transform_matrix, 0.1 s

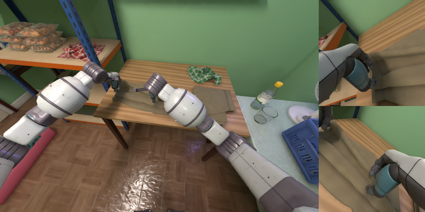R 728 34 826, 4 0 -100, 100 -4 4, 34, tips 22 31 153, 30 85 155, 6 86 154. L 815 295 827, 4 0 -100, -100 3 -4, 28, tips 22 -34 152, 30 -82 154, 6 -84 154. Base. Head 0 52. Camera 211 0 1386, 62 0 -78, 0 -100 0
right matrix: 0.040 0.999 0.035 0.728 0.999 -0.040 0.001 0.034 0.003 0.035 -0.999 0.826; gripper: 0.034; thumb: 0.022 0.031 0.153; index: 0.030 0.085 0.155; middle: 0.006 0.086 0.154
left matrix: -0.026 -0.999 0.038 0.815 -1.000 0.026 -0.002 0.295 0.001 -0.038 -0.999 0.827; gripper: 0.028; thumb: 0.022 -0.034 0.152; index: 0.030 -0.082 0.154; middle: 0.006 -0.084 0.154
base: 0.000 0.000 0.000
head: 0.001 0.902

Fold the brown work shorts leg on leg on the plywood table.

right matrix: 0.040 0.998 0.037 0.730 0.999 -0.040 0.004 0.037 0.005 0.037 -0.999 0.821; gripper: 0.036; thumb: 0.022 0.030 0.153; index: 0.030 0.086 0.155
left matrix: -0.026 -0.999 0.040 0.816 -1.000 0.026 -0.002 0.295 0.001 -0.040 -0.999 0.823; gripper: 0.033; thumb: 0.022 -0.030 0.153; index: 0.030 -0.085 0.155; middle: 0.006 -0.086 0.155
